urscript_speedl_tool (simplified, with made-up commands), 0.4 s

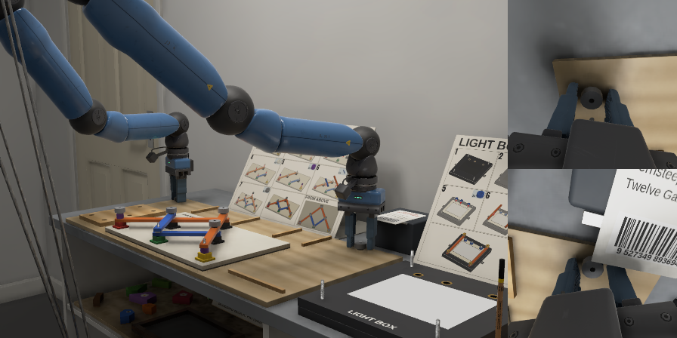R 234 390 1348, 0 100 0, 90 0 -44, 36. L -235 391 1867, 0 100 0, 45 0 -89, 37. Base. Camera 1248, 0 16 99, 100 1 0

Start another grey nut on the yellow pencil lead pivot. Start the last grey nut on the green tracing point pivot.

right: speedl(in_tool([-0.001, -0.001, 0.000, 0.00, 0.00, 0.00]), a=5)
right: rq_move(255)
left: speedl(in_tool([0.000, 0.000, 0.000, 0.00, 0.00, 0.00]), a=5)
left: rq_move(255)
set_base([0.000, 0.000, 0.000])
